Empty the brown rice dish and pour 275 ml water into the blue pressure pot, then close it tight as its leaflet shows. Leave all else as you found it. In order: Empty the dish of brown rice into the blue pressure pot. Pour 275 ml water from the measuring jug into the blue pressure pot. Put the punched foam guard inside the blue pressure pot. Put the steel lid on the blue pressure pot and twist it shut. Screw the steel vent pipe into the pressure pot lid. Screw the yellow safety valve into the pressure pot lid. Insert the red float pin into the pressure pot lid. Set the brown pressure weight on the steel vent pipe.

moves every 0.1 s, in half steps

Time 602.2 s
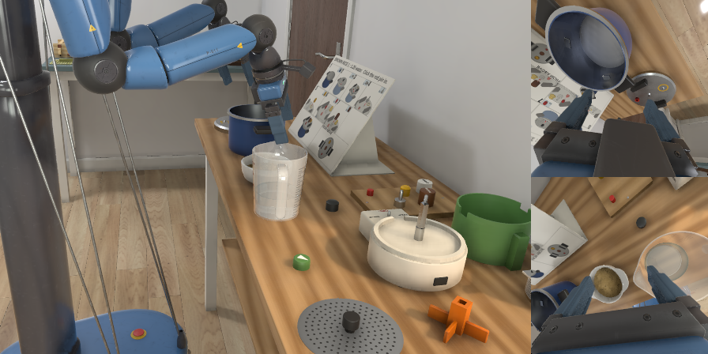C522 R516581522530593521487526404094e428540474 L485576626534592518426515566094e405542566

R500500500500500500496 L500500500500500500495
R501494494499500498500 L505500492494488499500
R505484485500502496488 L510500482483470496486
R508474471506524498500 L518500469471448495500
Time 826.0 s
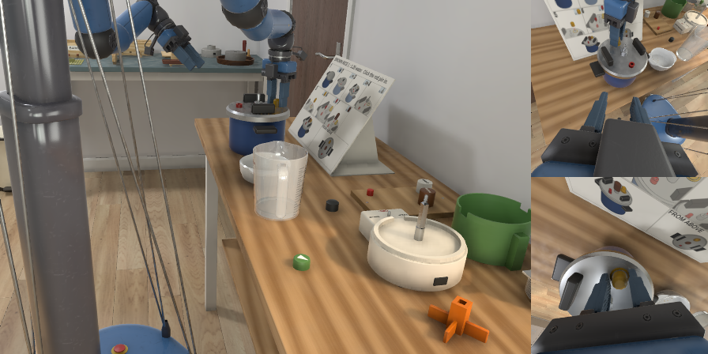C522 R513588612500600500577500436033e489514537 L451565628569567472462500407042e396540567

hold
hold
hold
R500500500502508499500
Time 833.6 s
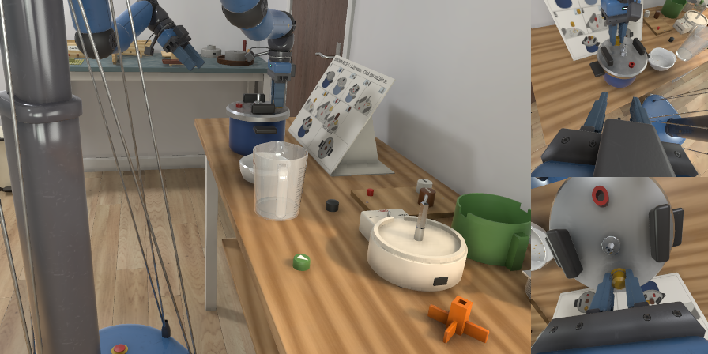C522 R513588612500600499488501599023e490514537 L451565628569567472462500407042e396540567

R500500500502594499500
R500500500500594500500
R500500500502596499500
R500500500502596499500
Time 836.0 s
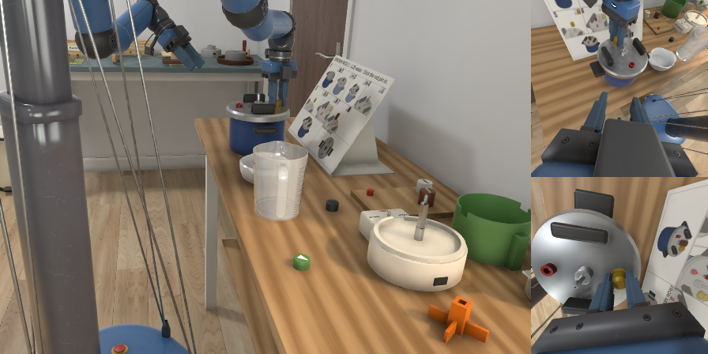C522 R513588612500600500585500553023e490514537 L452565628569567472462500407042e396540567

hold
hold
hold
hold
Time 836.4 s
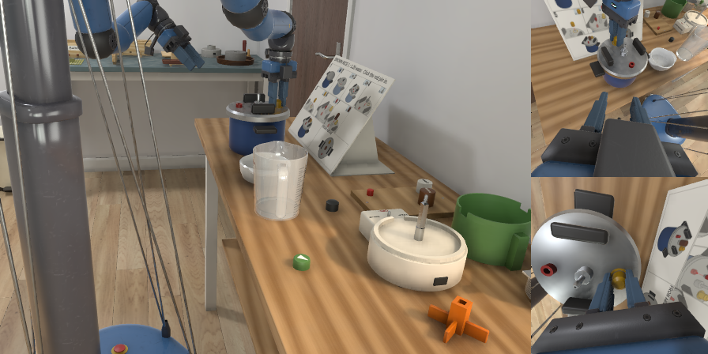C522 R513588612500600500585500553023e490514537 L452565628569567472462500407042e396540567

hold
hold
hold
hold
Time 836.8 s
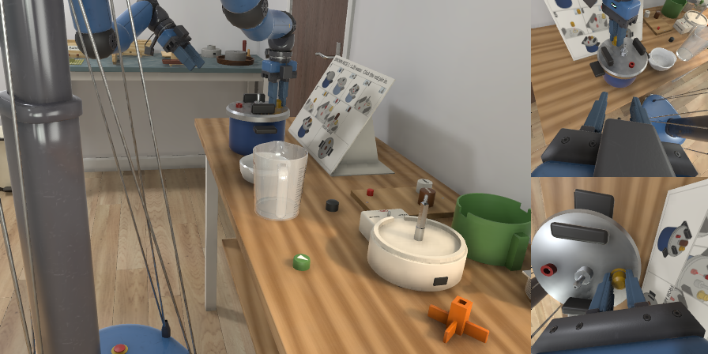C522 R513588612500600500585500552023e490514537 L452565628569567472462500407042e396540567

hold
hold
hold
hold
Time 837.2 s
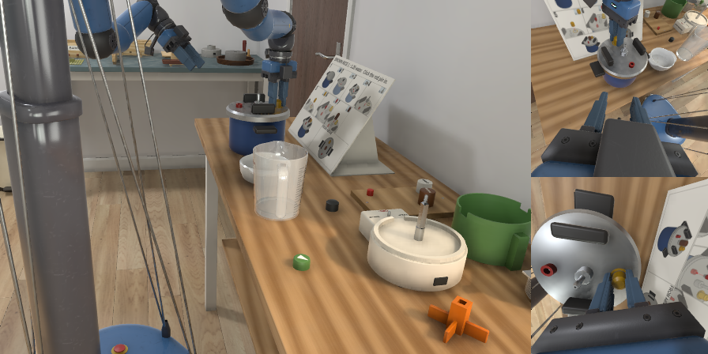C522 R513588612500600500585500552023e490514537 L452565628569567472462500407042e396540567

hold
hold
hold
hold
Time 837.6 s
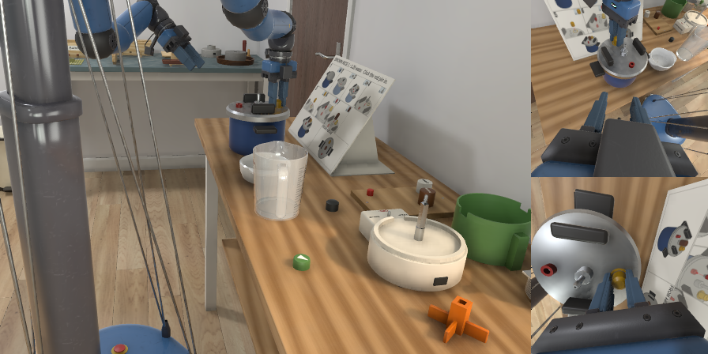C522 R513588612500600500585500552023e490514537 L452565628569567472462500407042e396540567

hold
hold
hold
hold
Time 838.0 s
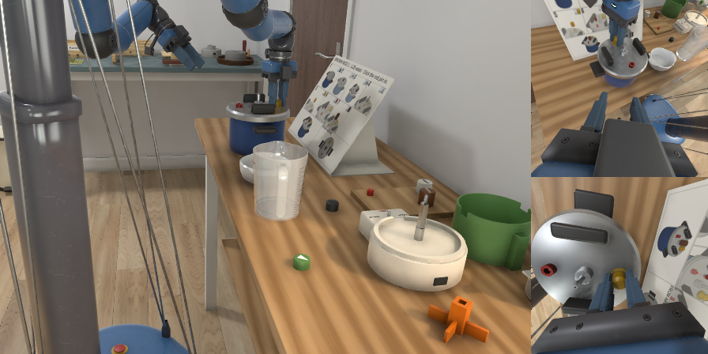C522 R513588612500600500585500552023e490514537 L452565628569567472462500407042e396540567

hold
hold
hold
hold
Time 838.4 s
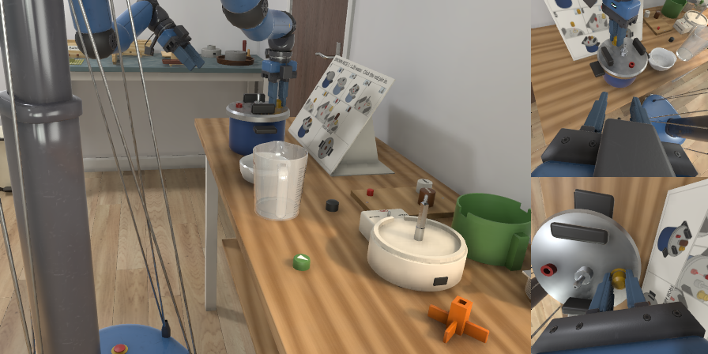C522 R513588612500600500585501552023e490514537 L452565628569567472462500407042e396540567

hold
hold
hold
hold
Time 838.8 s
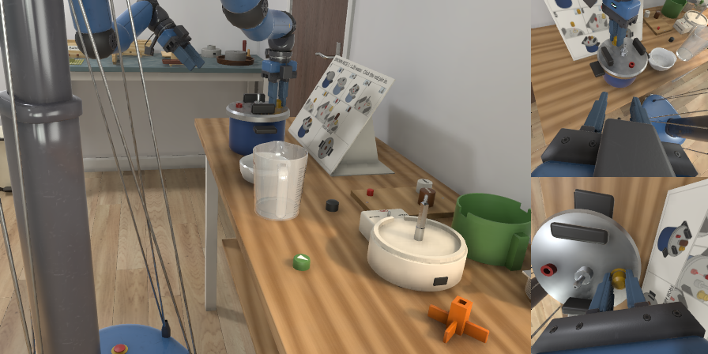C522 R513588612500600500585500552023e490514537 L452565628569567472462500407042e396540567

hold
hold
hold
hold
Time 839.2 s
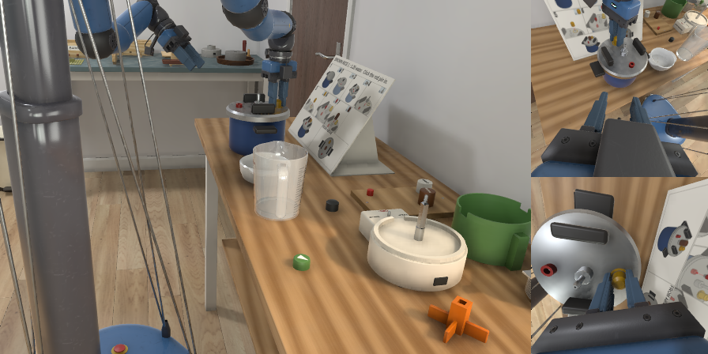C522 R513588612500600500585501552023e490514537 L452565628569567472462500407042e396540567

hold
hold
hold
hold
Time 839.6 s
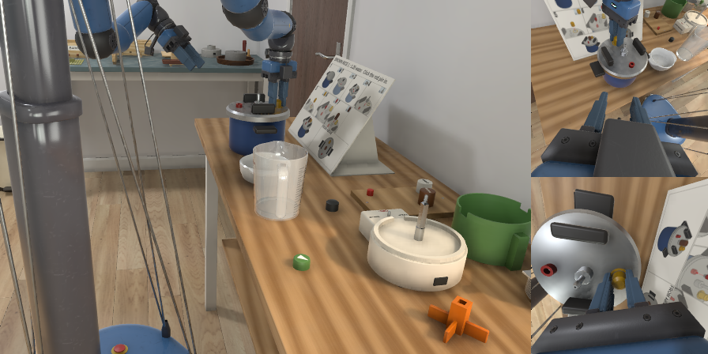C522 R513588612500600500585501552023e490514537 L452565628569567472462500407042e396540567

hold
R500500500502500499514
hold
hold
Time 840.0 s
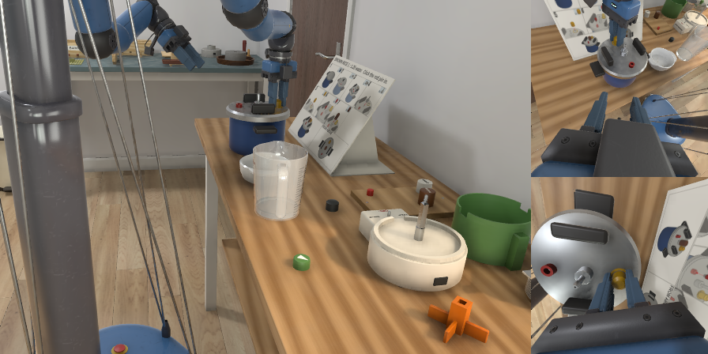C522 R513588612500600500585500552023e490514537 L451565628569567472462500407042e396540567

hold
hold
hold
R499496498
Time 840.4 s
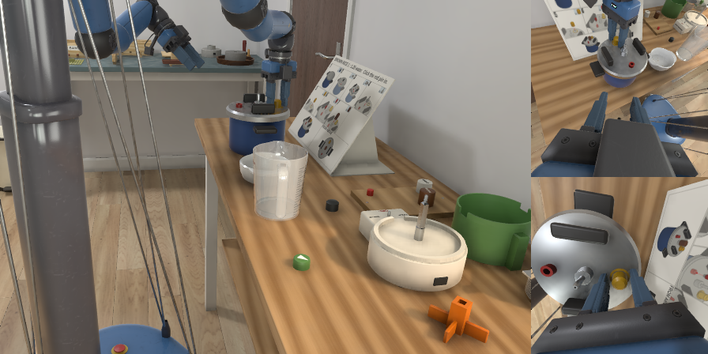C522 R513588612500600500585500552037e489515537 L451565628569567472462500407042e396540567

R499482498
R501464497
R506446487500504500500
R512440471500510500500
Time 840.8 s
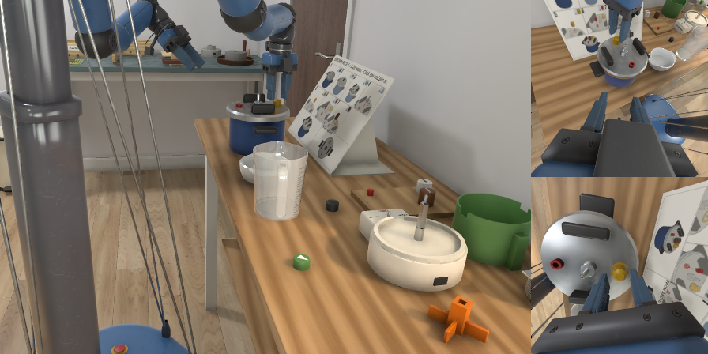C522 R513581611500600501586500551037e489517534 L451565628569567472462500407042e396540567

R527464445500518500500
R540496420498526501500
R543512407498528501500
R543514407500528500500
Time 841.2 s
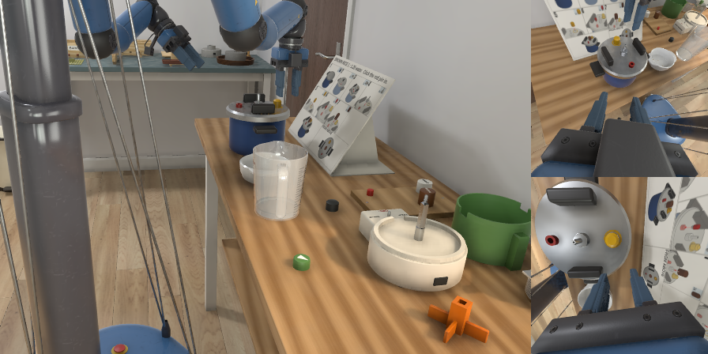C522 R521577595500600501593500536037e490527522 L451565628569567472462500407042e396540567

R544514408499530498500
R542514409497530499500
R542514409498528501500
R543514411500528500500
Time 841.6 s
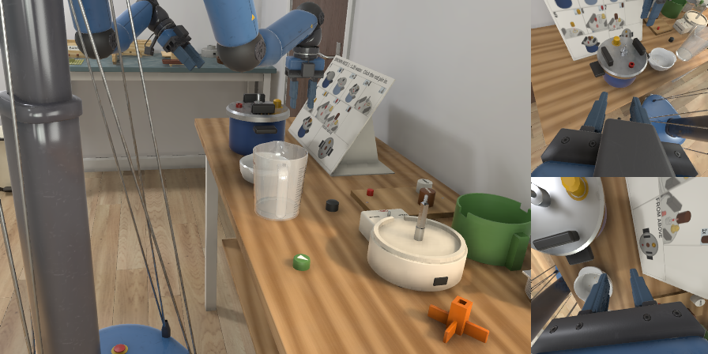C522 R530580575500600500599500514037e489534507 L451565628569567472462500407042e396540567

R546516412499530498500
R551516413497530499500
R554518416498530501500
R556520420500532500500
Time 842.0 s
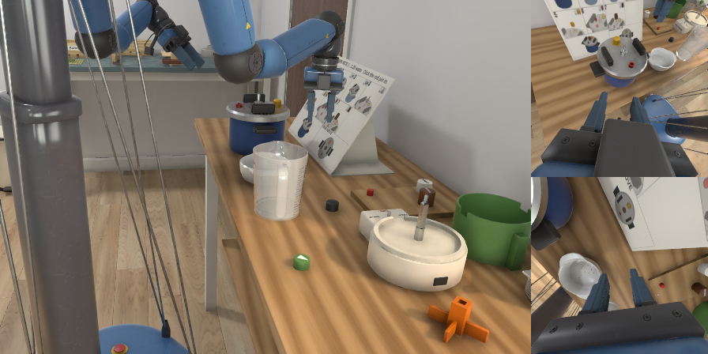C522 R541584556500600500600500491037e489538496 L451565628569567472462500407042e396540567

R560522422500532500500
R562522425499532498500
R564524429499532498500
R566526428500532500500
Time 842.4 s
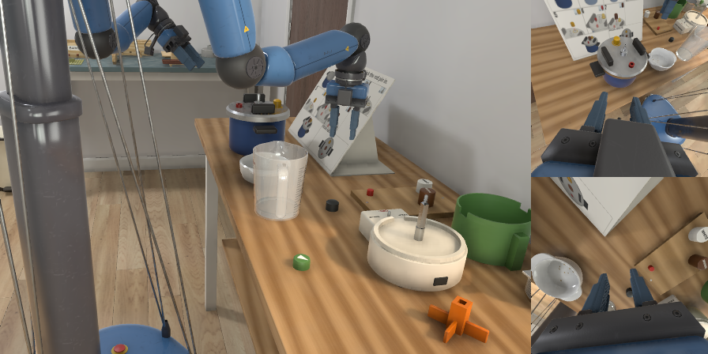C522 R554589539500600500594500467037e491538490 L451565628569567472462500407042e396540567

R568526431500532500500
R564532436499530498497
R551550449499524498497
R534564464499516498500
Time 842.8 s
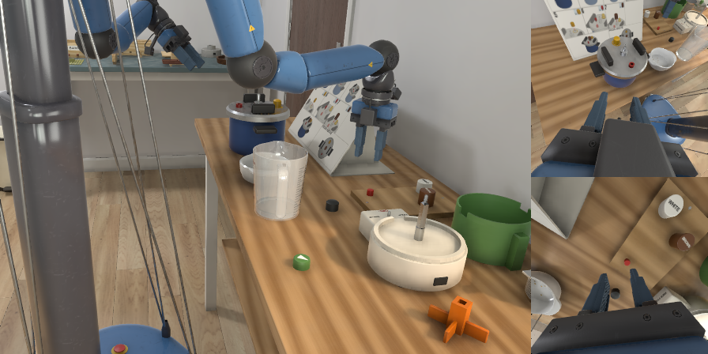C522 R567598525500600500584501446037e496537488 L451565628569567472462500407042e396540567

R517558482499508498500
R504544495
R500524500
hold
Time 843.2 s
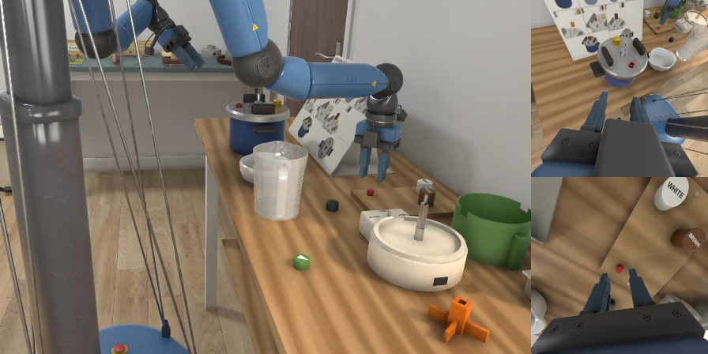C522 R570608522500600500582500443034e498537488 L451565628569567472462500407042e396540567

hold
hold
hold
hold
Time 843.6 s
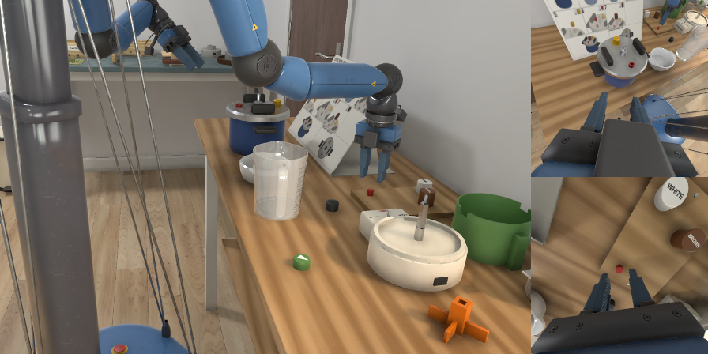C522 R570608522500600500582500443034e498537488 L451565628569567472462500407042e396540567

hold
hold
hold
hold
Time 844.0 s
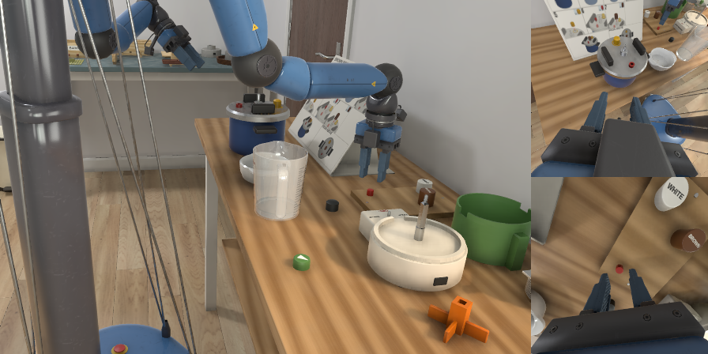C522 R570608522500600500583500443034e498537488 L451565628569567472462500407042e396540567

hold
hold
hold
hold
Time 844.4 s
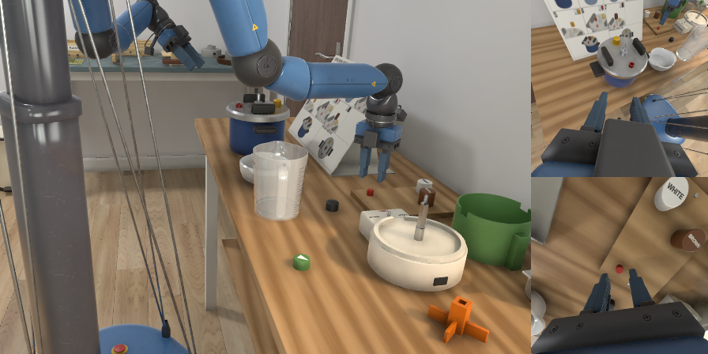C522 R570608522500600500583500443034e498537488 L451565628569567472462500407042e396540567

hold
hold
hold
hold
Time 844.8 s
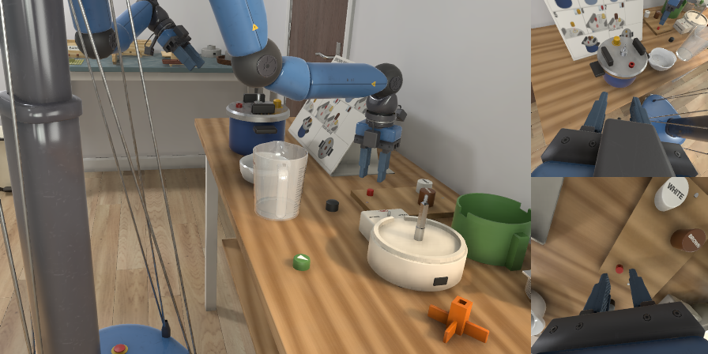C522 R570608522500600500583500443034e498537488 L451565628569567472462500407042e396540567

hold
hold
hold
hold
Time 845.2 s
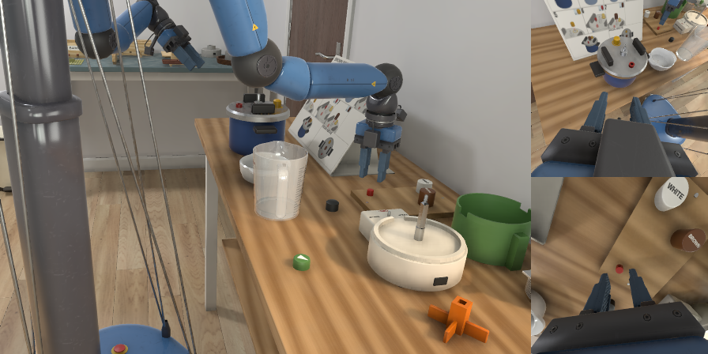C522 R570608522500600500583500443034e498537488 L451565628569567472462500407042e396540567

hold
hold
hold
hold
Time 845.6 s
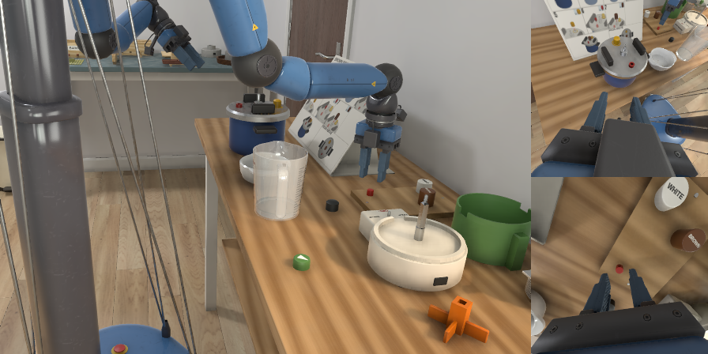C522 R570608522500600500583500443034e498537488 L451565628569567472462500407042e396540567

hold
hold
hold
hold
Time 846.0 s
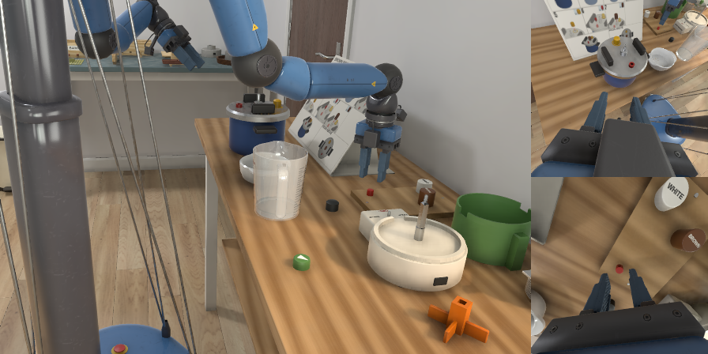C522 R570608522500600500583500443034e498537488 L451565628569567472462500407042e396540567

hold
hold
hold
hold
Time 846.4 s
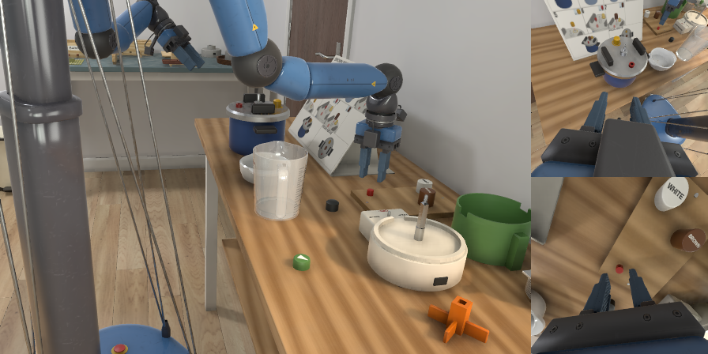C522 R570608522500600500583500443034e498537488 L451565628569567472462500407042e396540567

hold
hold
hold
hold
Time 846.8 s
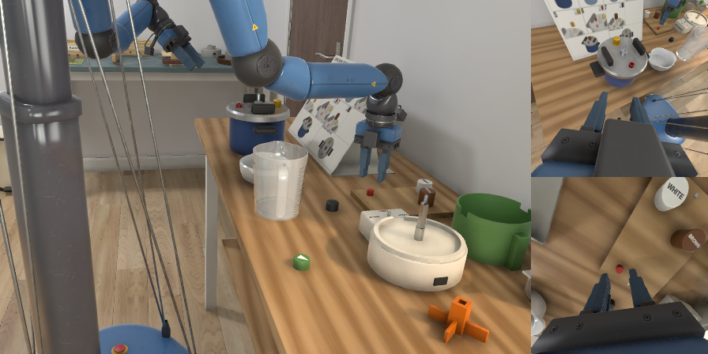C522 R570608522500600500583500443034e498537488 L451565628569567472462500407042e396540567

hold
hold
hold
hold
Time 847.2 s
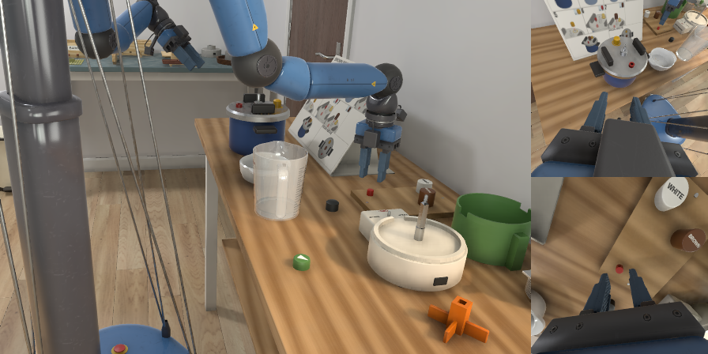C522 R570608522500600500583500443034e498537488 L451565628569567472462500407042e396540567

hold
hold
hold
hold
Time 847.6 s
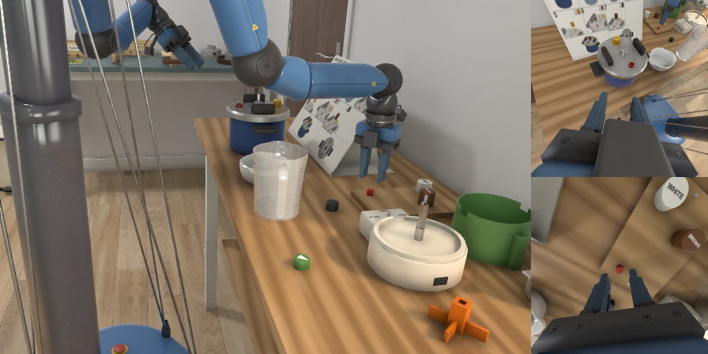C522 R570608522500600500583500443034e498537488 L451565628569567472462500407042e396540567

hold
hold
hold
hold
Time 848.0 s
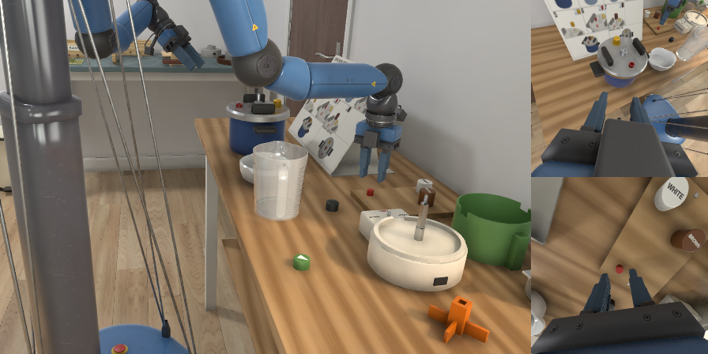C522 R570608522500600500583500443034e498537488 L451565628569567472462500407042e396540567

hold
hold
hold
hold
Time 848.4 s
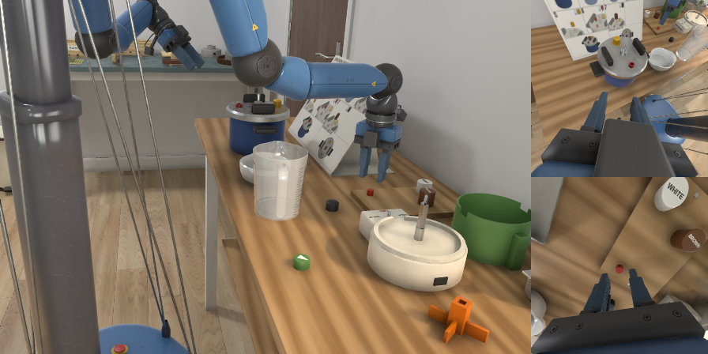C522 R570608522500600500583500443034e498537488 L451565628569567472462500407042e396540567

hold
hold
hold
hold
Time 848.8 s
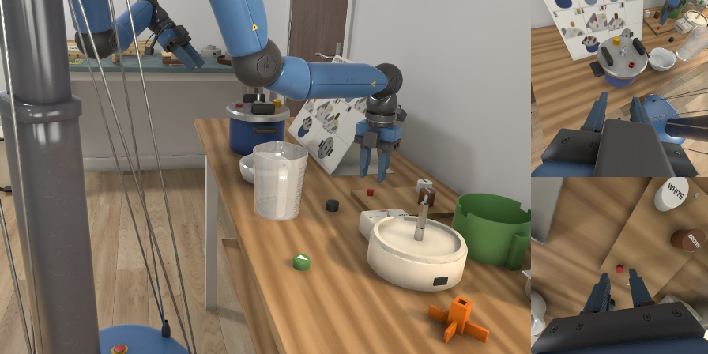C522 R570608522500600500583500443034e498537488 L451565628569567472462500407042e396540567

hold
hold
hold
hold
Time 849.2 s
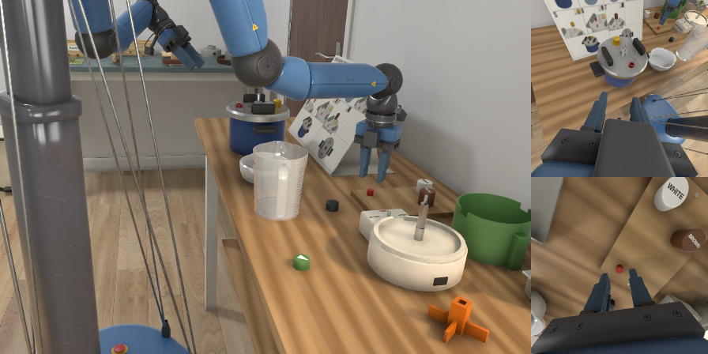C522 R570608522500600500583500443034e498537488 L451565628569567472462500407042e396540567

hold
hold
hold
hold
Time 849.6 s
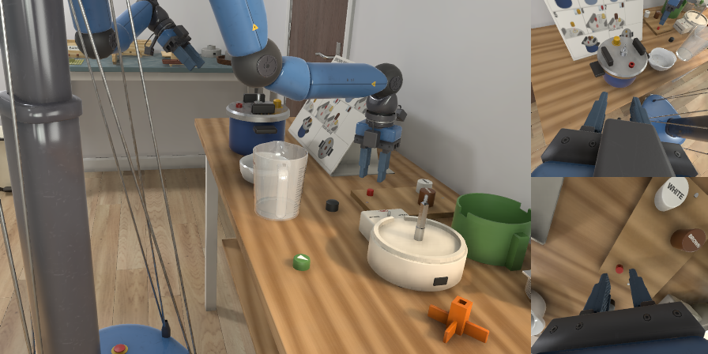C522 R570608522500600500583500443034e498537488 L451565628569567472462500407042e396540567

hold
hold
hold
hold
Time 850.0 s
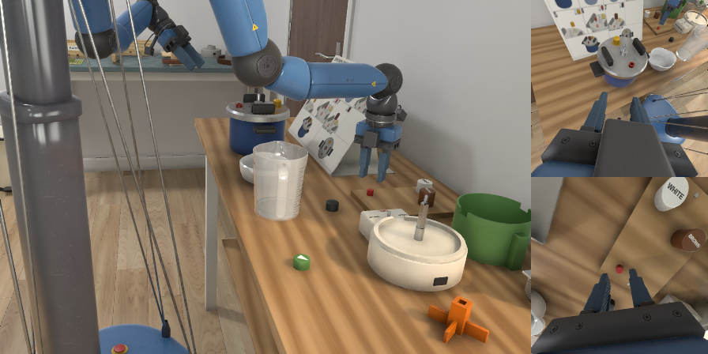C522 R570608522500600500583500443034e498537488 L451565628569567472462500407042e396540567

hold
hold
hold
hold
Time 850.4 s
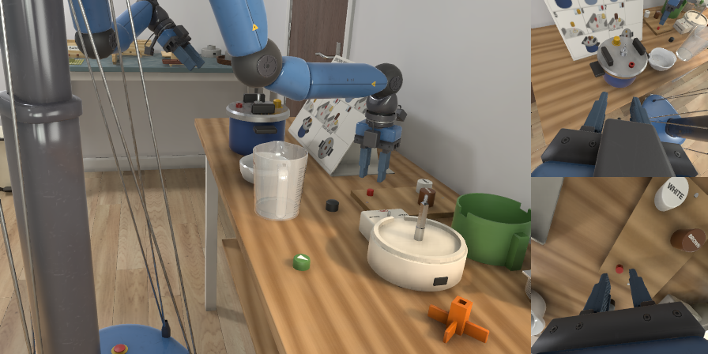C522 R570608522500600500583500443034e498537488 L451565628569567472462500407042e396540567

hold
hold
hold
hold
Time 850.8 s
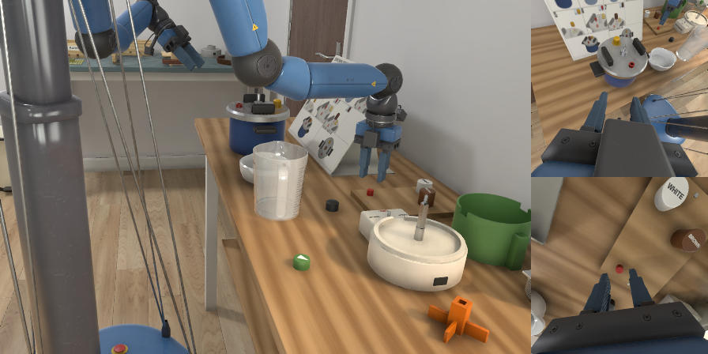C522 R570608522500600500583500443034e498537488 L451565628569567472462500407042e396540567

hold
hold
hold
hold
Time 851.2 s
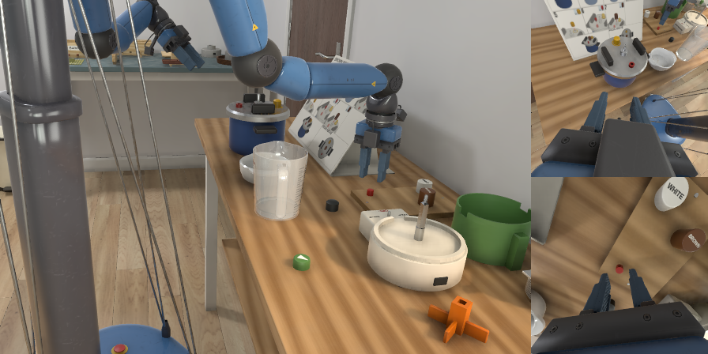C522 R570608522500600500583500443034e498537488 L451565628569567472462500407042e396540567

hold
hold
hold
hold
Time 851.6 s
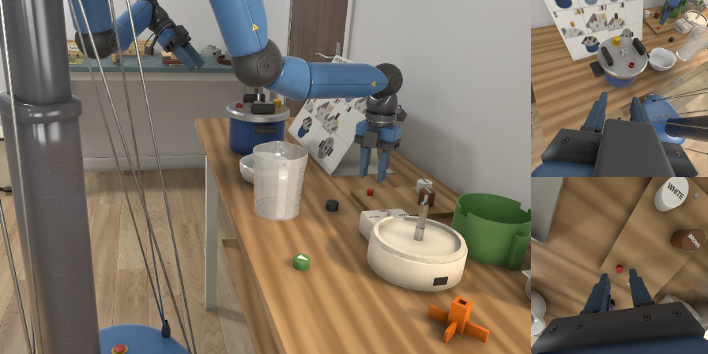C522 R570608522500600500583500443034e498537488 L451565628569567472462500407042e396540567

hold
hold
hold
hold
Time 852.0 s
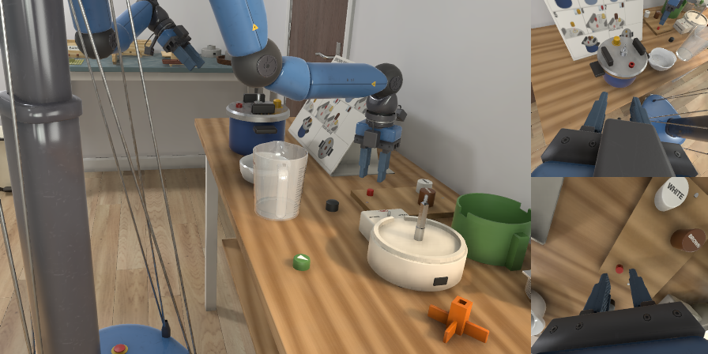C522 R570608522500600500583500443034e498537488 L451565628569567472462500407042e396540567

hold
hold
hold
hold
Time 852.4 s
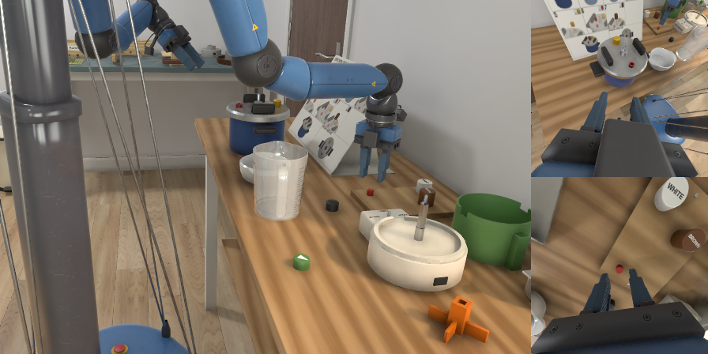C522 R570608522500600500583500443034e498537488 L451565628569567472462500407042e396540567

hold
hold
hold
hold
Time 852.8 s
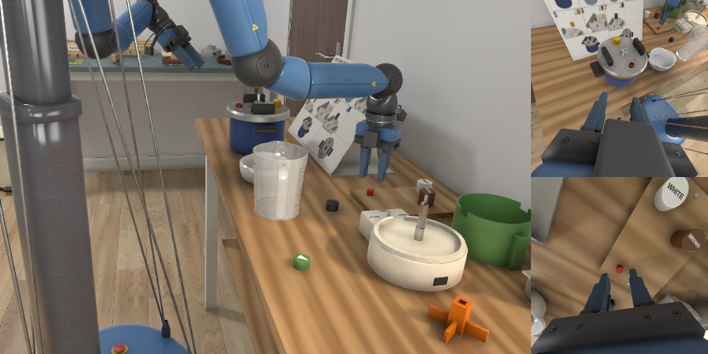C522 R570608522500600500583500443034e498537488 L451565628569567472462500407042e396540567

hold
hold
hold
hold
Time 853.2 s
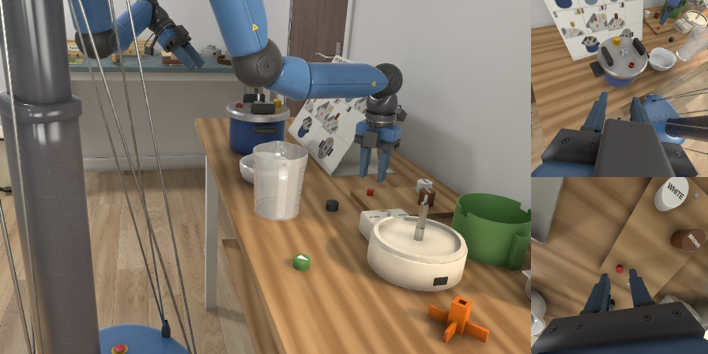C522 R570608522500600500583500443034e498537488 L451565628569567472462500407042e396540567

hold
hold
hold
hold
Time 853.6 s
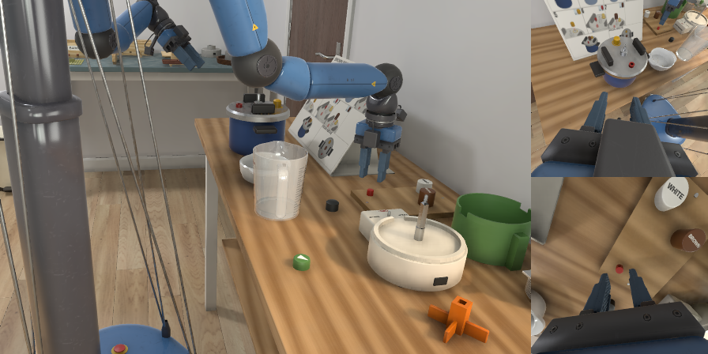C522 R570608522500600500583500443034e498537488 L451565628569567472462500407042e396540567

hold
hold
hold
hold
